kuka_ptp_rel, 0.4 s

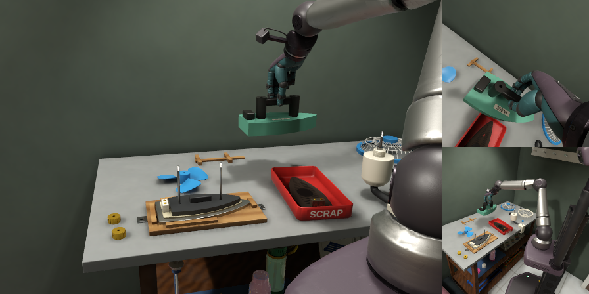R joints 59 40 54 78 -44 42 19, 630 -245 218, 0 0 -100, 95 -30 0, 16, tips 15 32 124, 23 64 125, 6 63 125, -10 42 56, -22 41 51. Torso joints 621. Base. Camera -133 435 426, 79 -52 -32, -54 -84 1

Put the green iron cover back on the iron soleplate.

PTP_REL {A1 -3.97, A2 -10.46, A3 -0.10, A4 12.47, A5 -0.37, A6 -3.32, A7 12.92}
GRIP(1.7)
